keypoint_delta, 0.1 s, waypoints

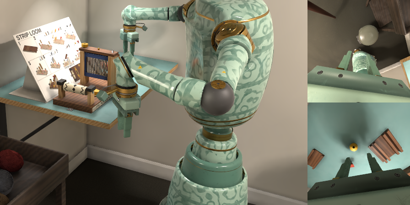R -85 670 2139, 1 100 -1, 59 -1 -81, 50. L -49 617 1171, 0 100 0, -40 -1 91, 43. Base. Camera 741, 3 40 91, 100 -7 0

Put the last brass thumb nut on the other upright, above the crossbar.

R511510521502499505494501499 L499500500502501500500501499 B500500500
